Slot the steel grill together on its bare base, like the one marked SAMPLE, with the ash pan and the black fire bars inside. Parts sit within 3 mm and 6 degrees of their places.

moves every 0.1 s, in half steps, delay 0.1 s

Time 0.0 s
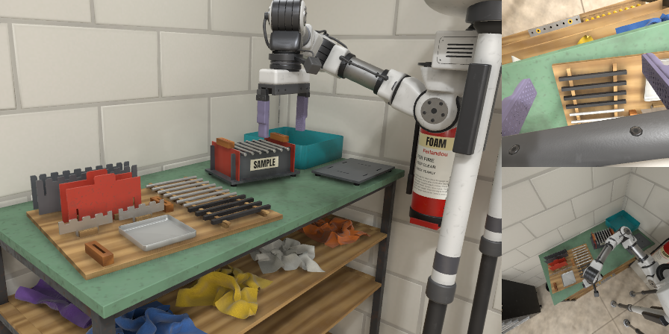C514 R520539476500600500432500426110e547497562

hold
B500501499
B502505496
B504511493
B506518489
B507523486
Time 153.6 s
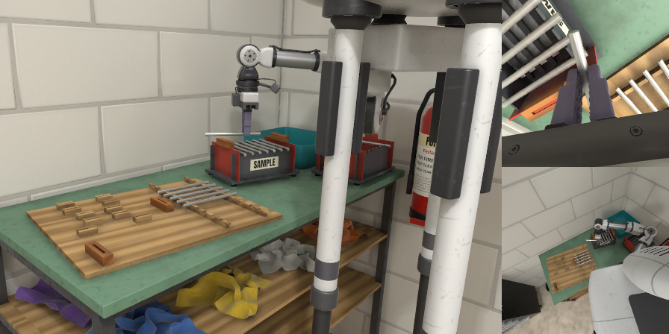C514 R502559580499600500520500402009e593509584

R627500529500540500500e617506434
R627500529499540499500e608508429
R625500530499538499500e601506422
R627500529500536500500
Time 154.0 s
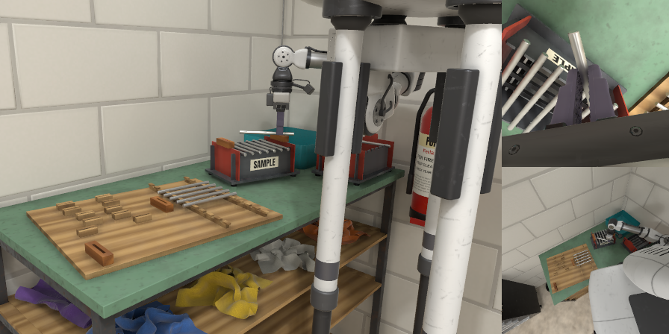C514 R531559587499600500489500401009e622511567

R627500529501538499500
R627500529501538499500e574510413
R624500529500538500500e565510413
R625500527500538500500e554508416
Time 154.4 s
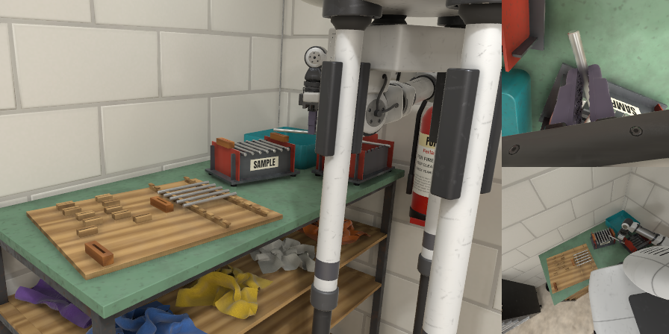C514 R557560594499600501463500407009e638514550

R624506529500538500500e546512422
R620514527500536500500e537512428
R597526522500530500500
R567536516500520497500
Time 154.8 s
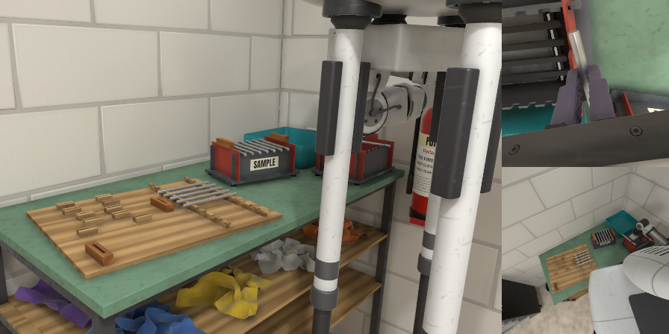C514 R581562600499600500440499420009e647517535

R533546509500510497500
R510548504
R500532500
hold
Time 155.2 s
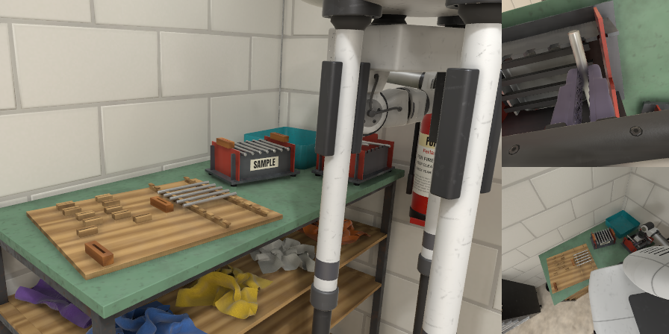C514 R588570601500600500435500424009e648521533

hold
hold
R497506500
R497512500501500501500
R499516501
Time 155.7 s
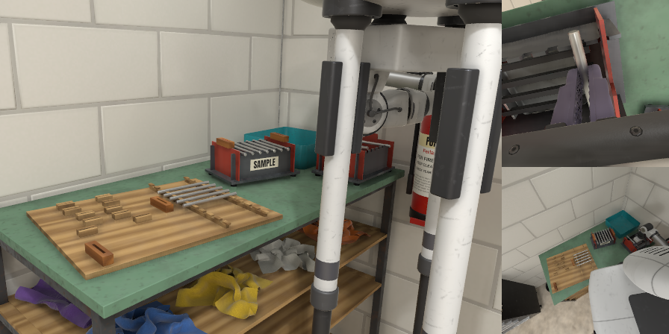C514 R588572601500600500435500424009e648522534

R499516501
R499516501
R500514500
R500508500
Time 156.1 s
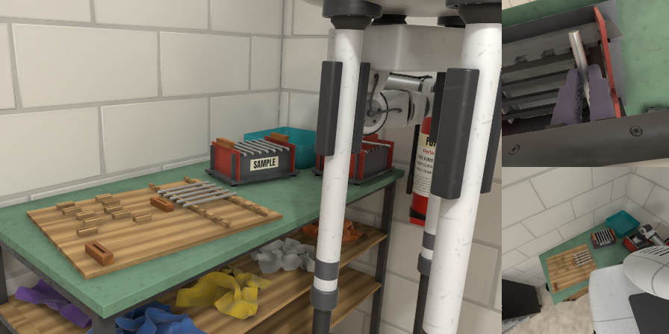C514 R587575601499600501435500424009e648524534

hold
hold
R500502500500500500510
R500502500500500500507
hold
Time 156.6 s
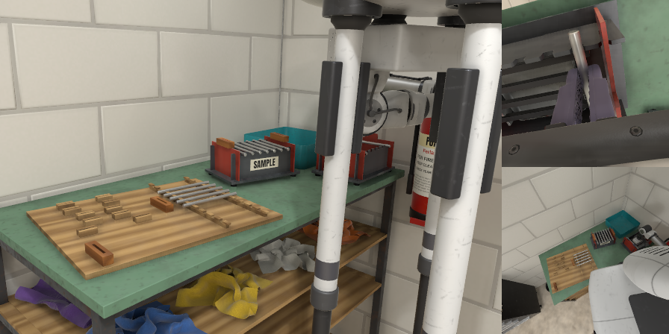C514 R587576601500600501435500424009e648525533

hold
R500484500e500486500
R500458500e499470499
R496432499500498500510
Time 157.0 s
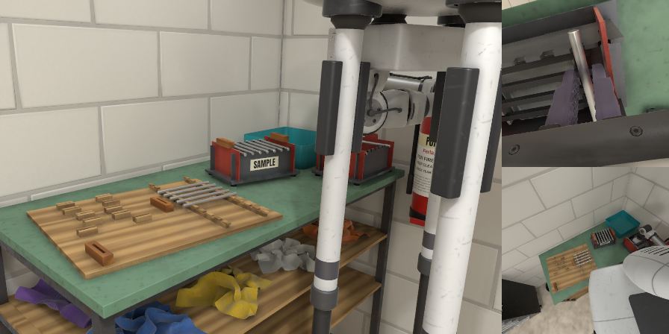C514 R587572602499600501435500424016e648522533

R486418498500496500500
R457430496500488500500
R416470487500474500500e475476550
R385500480499464499500e464486570
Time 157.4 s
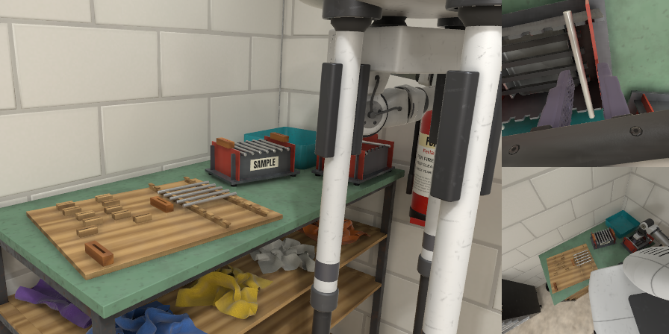C514 R579560600499600501442501418026e645516539

R372510473499460499500e456490579
R374514467499458501500e452498578
R378518460499458501500
R381524454500458500500
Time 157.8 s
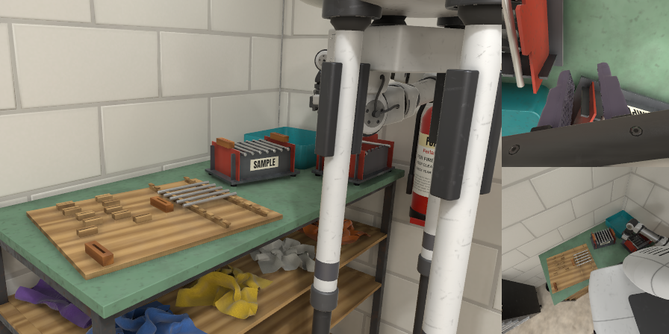C514 R553563593500600500468500405026e635514555

R382528450501458501500e437506576
R386528443501458501500e432504573
R390526436499458501500e422502572
R393526430499456501500
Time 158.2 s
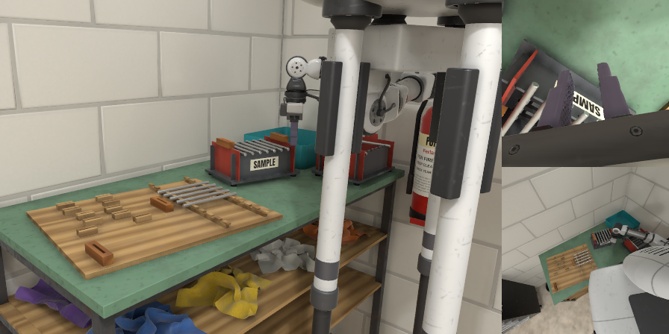C514 R530568581500600500498500400026e620515570

R397526425500456500500
R403526420500458500500e400506563
R408526414499458501500e391504554
R412526409499458501500e384502548
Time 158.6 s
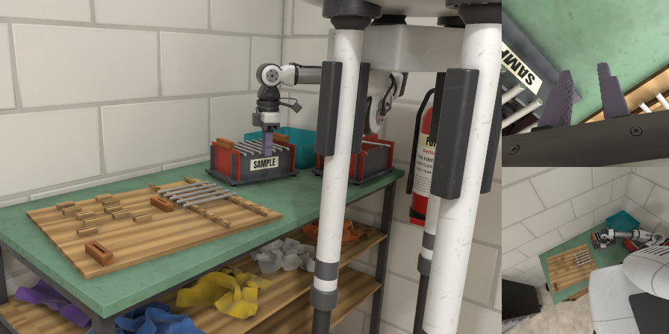C514 R510574565500600500528500404026e599516583

R415526404500460500500
R420526401500460500500
R426524398499460501500
R438522406499464501500
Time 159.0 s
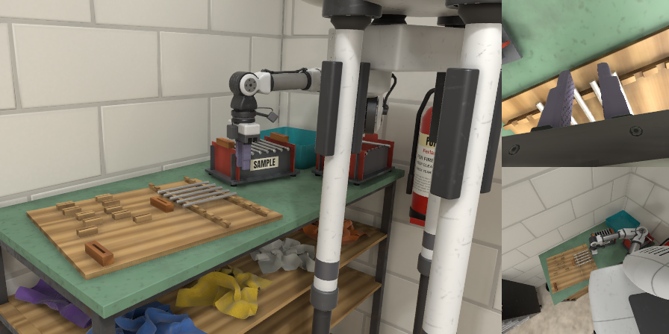C514 R496578547500600500551500414026e579517589

R451516421499470501500e397500502
R469512449500480500500e432498499
R485504478
hold
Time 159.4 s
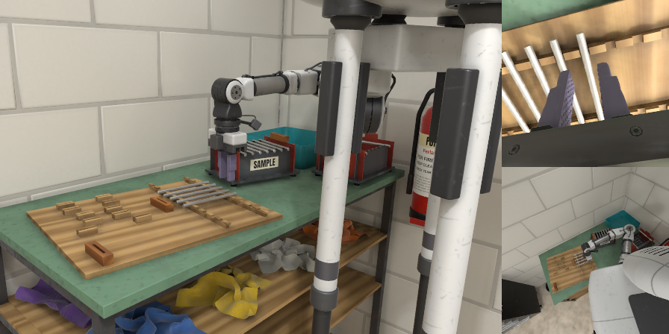C514 R487581532500600500566500425026e557518590

hold
hold
R494518495
R488536492
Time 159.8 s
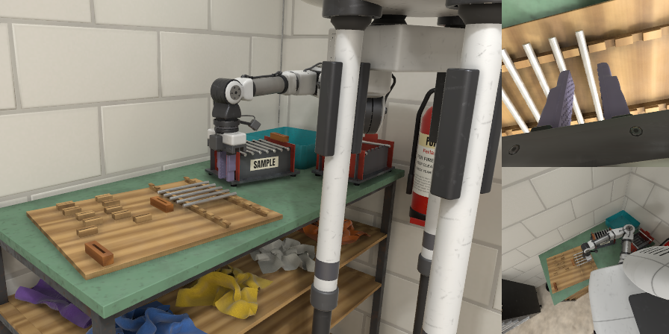C514 R487582532500600500566500425026e556519590

R488548492
R491548495
R497540497
R499530499
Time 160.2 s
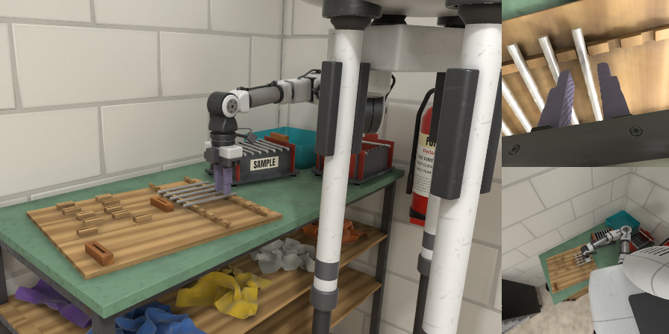C514 R485591531500600500566500425026e553523590

R500516500
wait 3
R500500500500500500474
hold
hold
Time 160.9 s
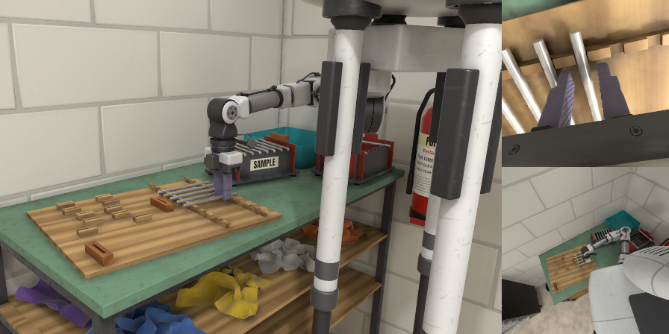C514 R485594531500600500566500425026e553525590

hold
hold
hold
R500488500
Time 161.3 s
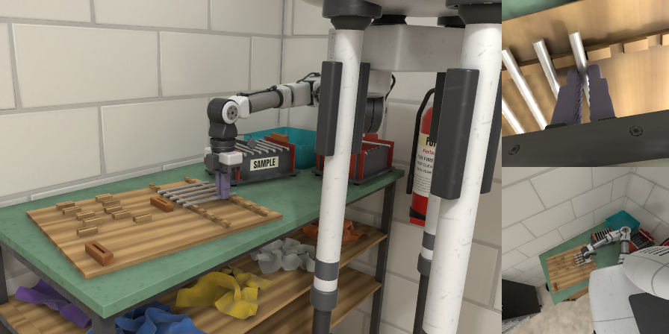C514 R485594531500600500566500425009e553525590

R500470500e504480501
R504454507500502500500e511470500
R512446517500504500500e531466502
R528448540500512500500
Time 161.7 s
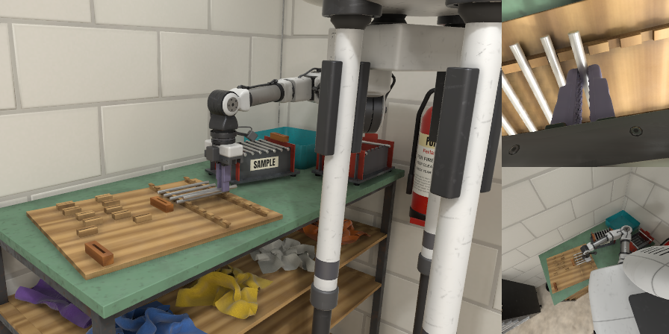C514 R485587532500600500566500425009e554522590

R549450571500522500500
R564450590500528500500
R572448595500530500500e637480483
R575444592500530500500e631476472
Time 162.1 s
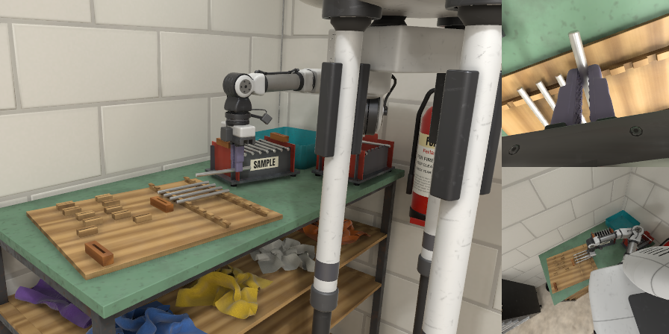C514 R497576549500600500551500414009e579517589

R577442594500530500500e620476462
R579442591501530499500
R581442589501530499500
R583452587500532500500
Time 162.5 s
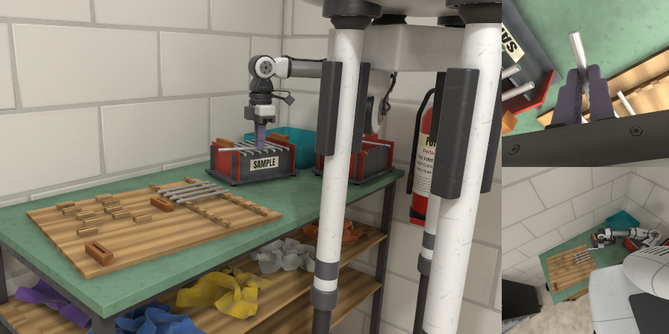C514 R511565565500600500534500406009e598513583

R590470588500534500500e593498445
R596486588500534500500e584502442
R600496586501534499500e579510442
R604500582501534499500e566512444
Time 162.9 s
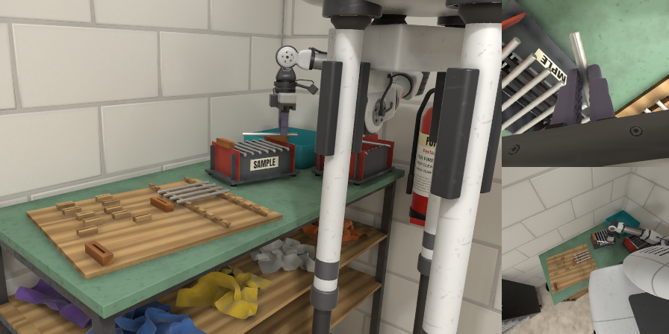C514 R532560586499600500508500400009e621514569

R607500579501534499500e562508443
R607500576500534500500e553508446
R610500573500534500500e549510448
R614500569500534500500e540506452
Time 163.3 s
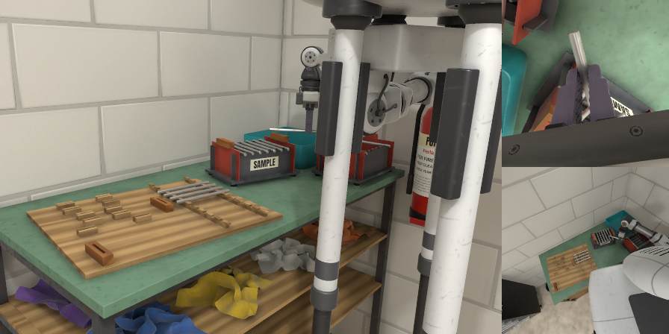C514 R554560602500600500484500401009e632516558

R615502564501534499500e535504454
R618508561501534499500e530508459
R618514559501534499500e527512462
R619522554500532500500e524514465
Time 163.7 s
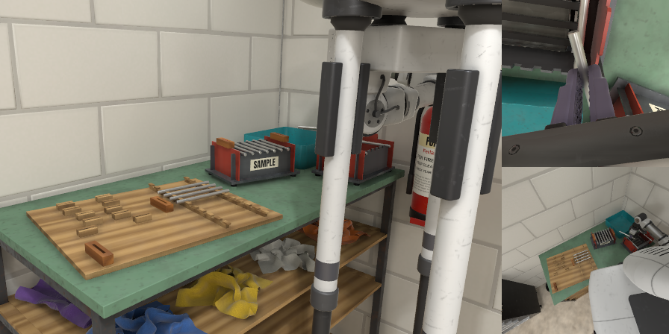C514 R578561615500600500460500408009e639518550

R619528549500532500500e519512471
R619524546501532499500e516510474
R617520542501532499500e511508483
R596520532501526499500
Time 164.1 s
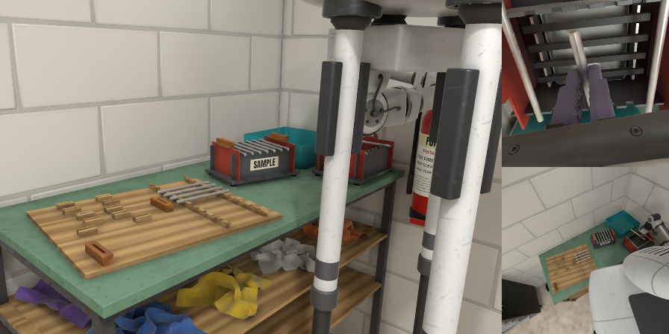C514 R602566625500600500441500419009e642520545

R560530521500516500500
R526530511
R507516504
hold
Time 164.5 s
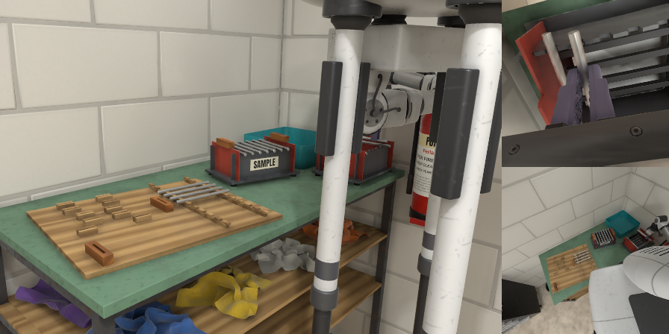C514 R610571628500600499435499424009e643523544

hold
hold
R499508501
R499514501
R499518499
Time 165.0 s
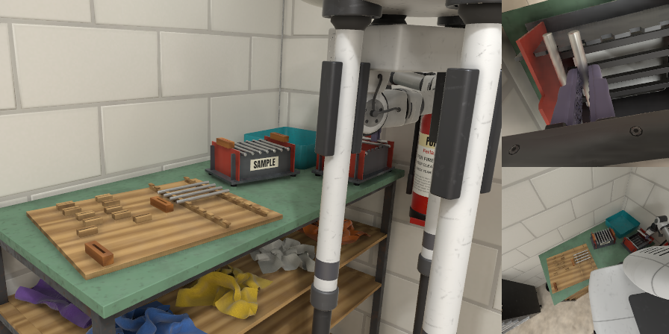C514 R611572628500600500435500424009e643523544

R499516499
R500514500
R500512500
R500508500
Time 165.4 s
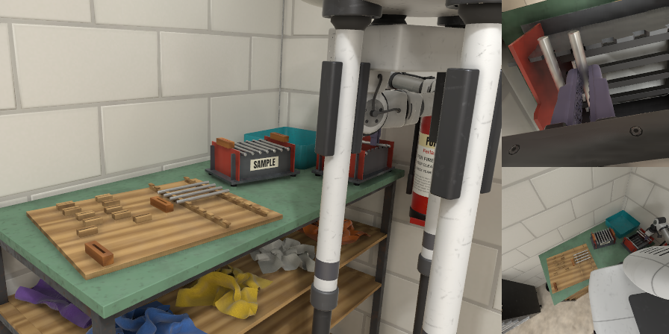C514 R610575628500600499435500424009e643526544

hold
hold
R500502500500500500510
R500502500500500500507
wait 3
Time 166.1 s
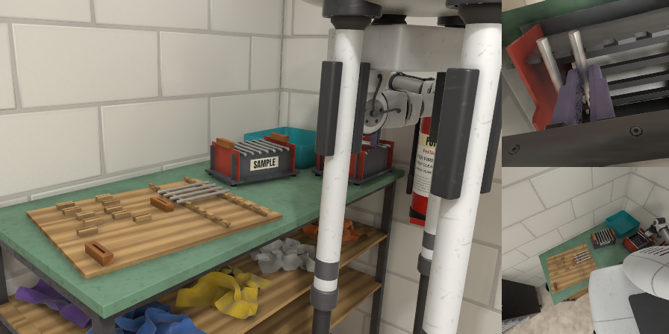C514 R610576628500600500435500424009e643526544

hold
R500486500
R500464500e499478501
R489448495501498499510e500470497
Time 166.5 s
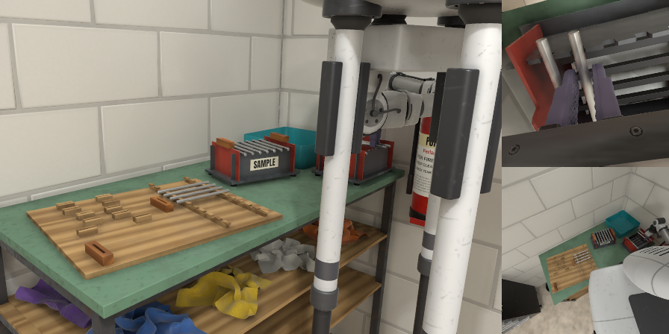C514 R610575628500600500435500424016e643525544

R466446484500492500500e499468499
R437456471500482500500e499476499
R408468458500474500500e496484504
R391478450500470500500e493490510
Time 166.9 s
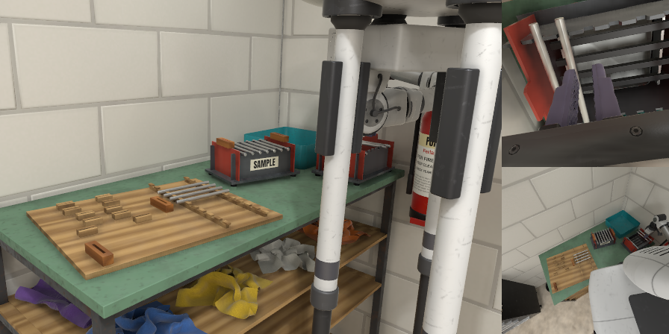C514 R604565625500600500440500420017e643520544

R385480447499468501500e489490517
R385482447499468501500e485490525
R384490446499468501500e481496532
R384494446500468500500e474492539
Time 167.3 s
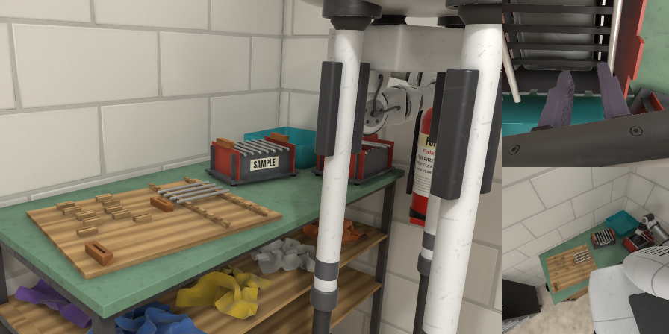C514 R582561614500600500459500409026e641518547

R384498446500468500500e468494546
R384498446499468501500e462496552
R384500446499468501500e454496558
R385500447499466501500e445490561
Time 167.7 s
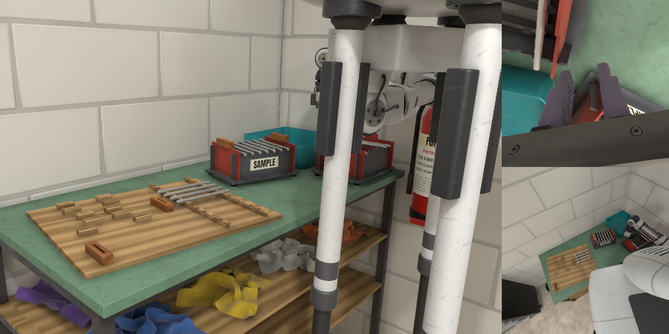C514 R555560601500600500483500401026e632516559

R384500446500468500500e436490566
R384498446500468500500e430488566
R382500447499468501500e419488566
R384500448499468501500e409490565
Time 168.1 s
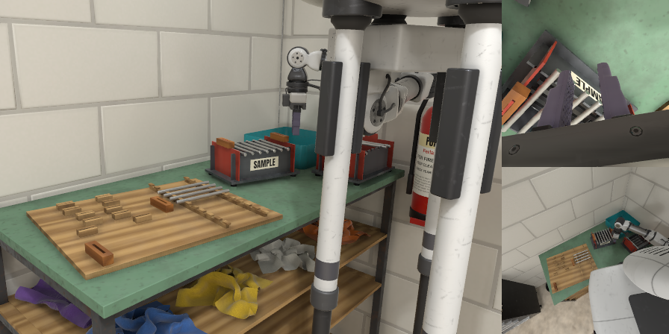C514 R534560591501600501503501400026e621514569

R385500447499468501500e401490561
R384500446500468500500e394490557
R384500446501468501500e386488549
R382500447500468503500e381494542
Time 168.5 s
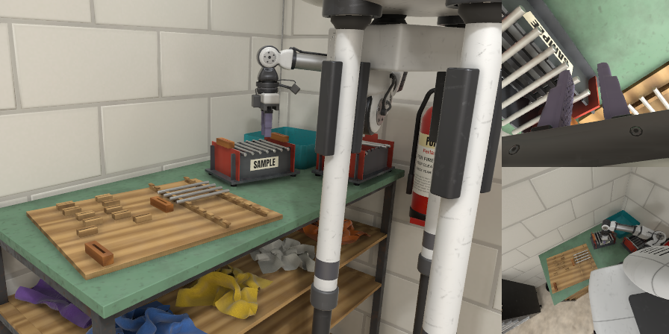C514 R508560578501600500529500404026e595511584

R385500447499468501500e378494534
R389518448500468500500e379502526
R398546454500470500500e389516519
R407570456499474501500e397534513
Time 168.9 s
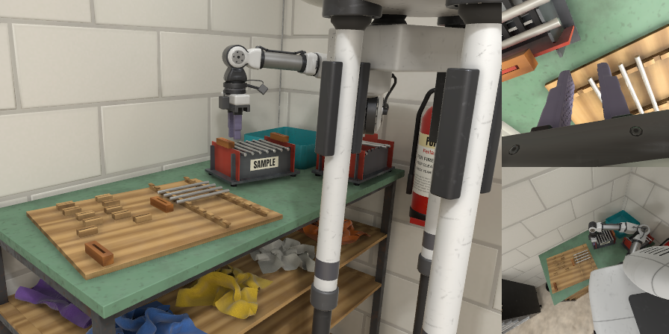C514 R488561568500600500547500412026e576510588

R414582460499476501500e405540507
R424578464500478503500
R440562474501482501500
R461538483501488501500
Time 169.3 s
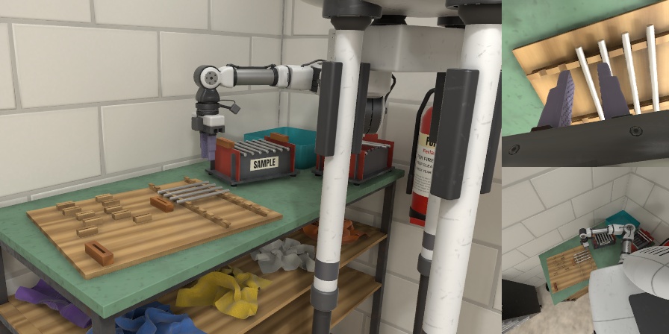C514 R470576559500600500562499422026e555517590

R484518493
hold
hold
hold
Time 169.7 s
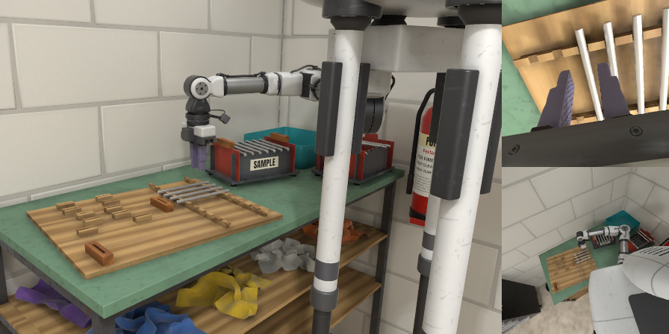C514 R465581557500600500566500425026e550520590

R493518496
R490536493
R491550492
R496548496e490518499
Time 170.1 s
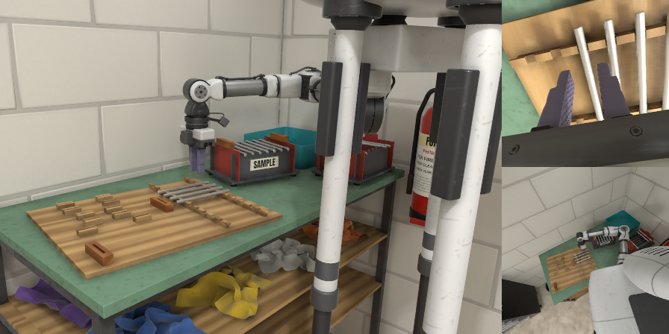C514 R464585556500600500566500425026e549522590

R497540497
R497528500
R500516500
hold
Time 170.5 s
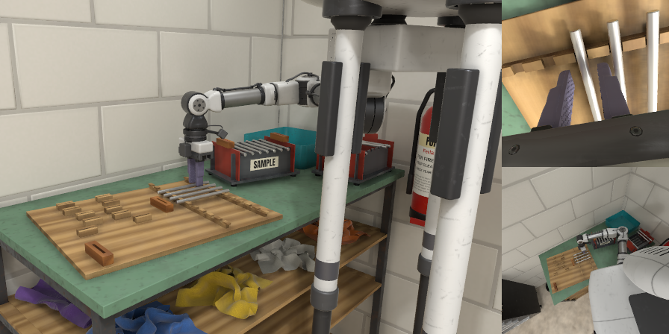C514 R463594556500600500566500425026e547526589

hold
hold
R500500500500500500474
hold
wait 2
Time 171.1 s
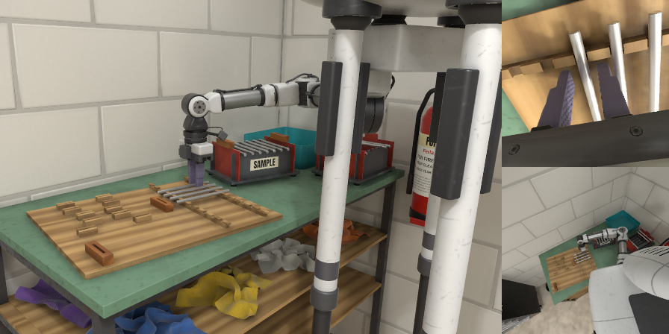C514 R463594556500600500566500425026e547526589

hold
hold
R500488500
R500468500
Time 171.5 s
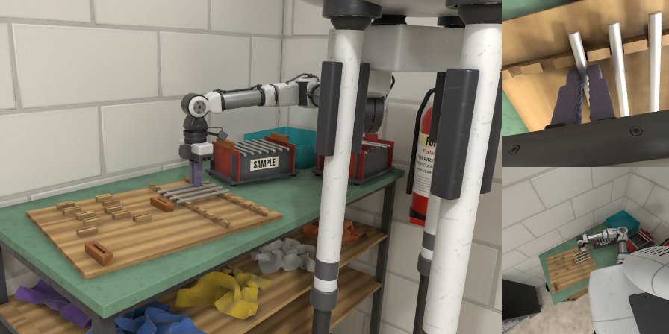C514 R463594556500600500566500425009e547526589

R503450503
R510440504500502500500
R523426511500508500500e528462502
R540408519500512500500e548448501
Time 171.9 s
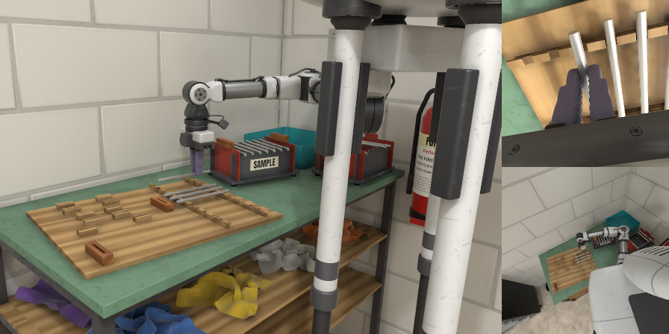C514 R465581557500600500565501424009e550521590

R559396525500516500500e566444499
R573396530499520499500e582450497
R589418540499526499500e599462494
R606454548499532499500e620480489
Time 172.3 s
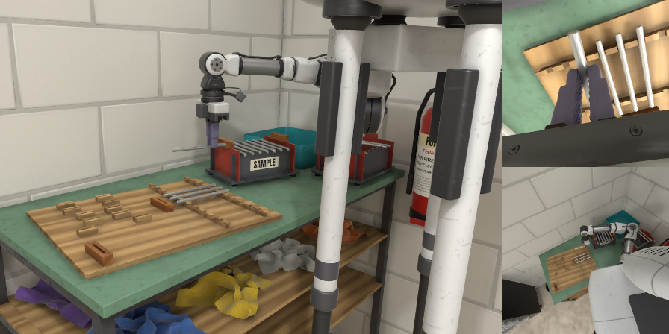C514 R477563562499600500556500417009e561512590

R619484554500534500500e634494480
R625498554500536500500e636508472
R626500555499536499500e635510462
R623500556499536499500e630510452
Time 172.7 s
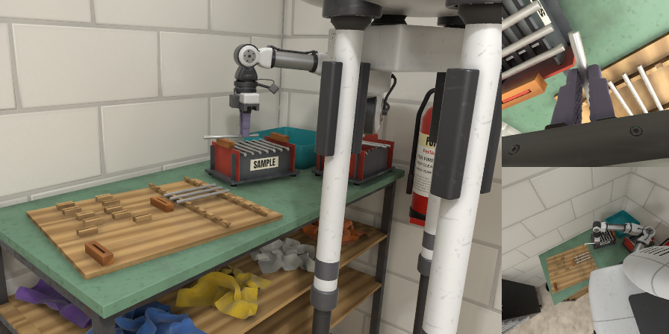C514 R504560575499600500531500405009e594511584

R623500556500536500500e623512442
R623500556500536500500e615516436
R625500557500534500500e604514430
R625500557500534497500e593508428
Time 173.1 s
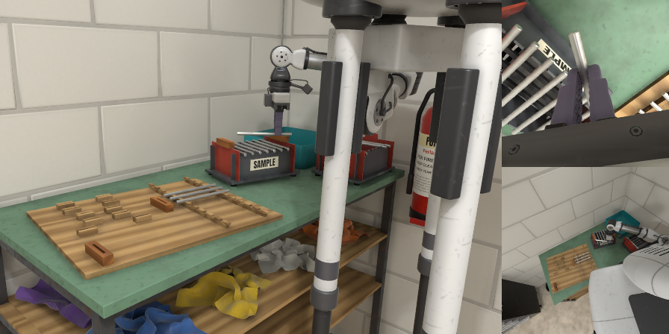C514 R529560587499600500506500400009e618514571

R625500554500536497500e583510427
R623500553500536500500e571512427
R623498556500536500500e563512430
R625500557501536499500e554512433
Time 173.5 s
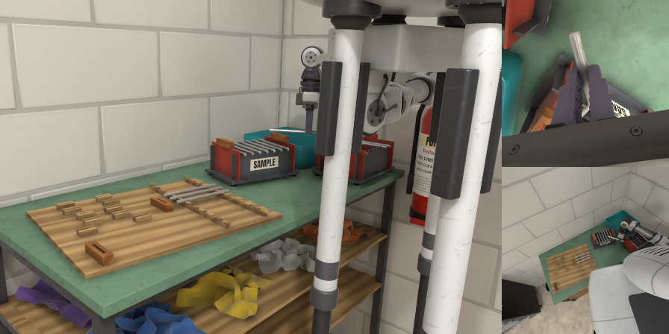C514 R551560597499600500484500401009e631516560

R623502556501536499500e542506441
R622506554500534500500e534510449
R621512556500534500500e528510455
R621524556500534500500e522516465
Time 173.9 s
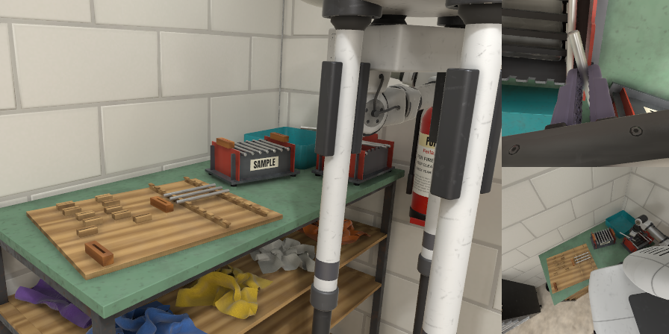C514 R579561610499600500457499410009e642519546

R619530554501534499500e517512470
R616528554501534499500e512510478
R596530544501528499500
R559536528501518499500
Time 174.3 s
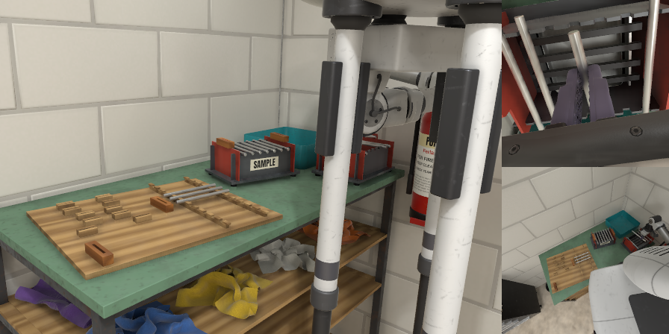C514 R600566620500600500439499421009e644520541

R526532513
hold
R500502503
hold
